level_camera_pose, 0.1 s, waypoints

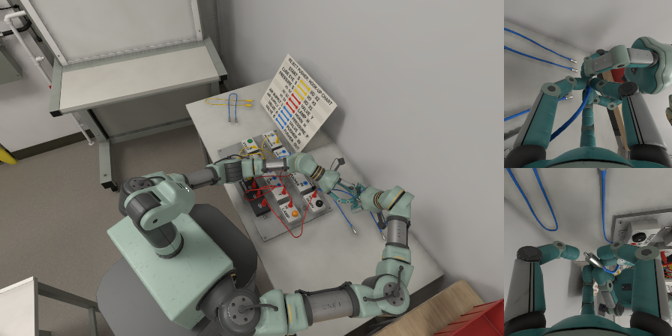R 417 932 504, -10 86 49, -95 -23 20, 29, tips 0 -22 132, 20 11 132, -18 11 132. L 394 920 507, 83 28 -48, 23 -96 -15, 7, tips 0 12 145, 10 -6 145, -10 -6 144. Base. Camera 1044, 0 82 57, 100 0 0
R604733376490586549405477520029t500500500i500500500m500500500 L599730377583528452523404485007t500500500i500500500m500500500 B500500500

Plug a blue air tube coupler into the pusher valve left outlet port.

R609734373490586549405477520029i499500500m500500501 L594726380583528452523404484021t500477485i471517475m528517477
